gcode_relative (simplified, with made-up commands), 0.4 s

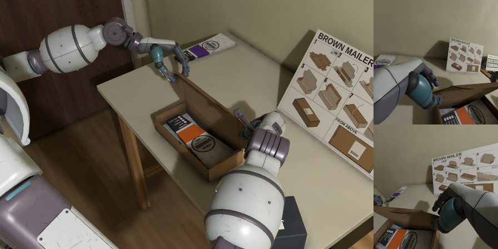R 663 -214 956, 2 72 -70, 100 -2 0, 23, tips 21 36 153, 30 80 155, 6 79 154. L 676 141 955, -2 -72 -69, -100 4 0, 26, tips 21 -35 153, 30 -81 155, 6 -81 154. Base. Camera 49 -804 1762, 42 61 -67, 79 -61 -7

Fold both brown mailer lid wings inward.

T1 G91 G1 X0.4 Y4.0 Z0.2 A0.0 B0.0 C-0.2 S23.4
T2 G91 G1 X0.4 Y-5.0 Z0.2 A-0.2 B-0.1 C-0.1 S26.7
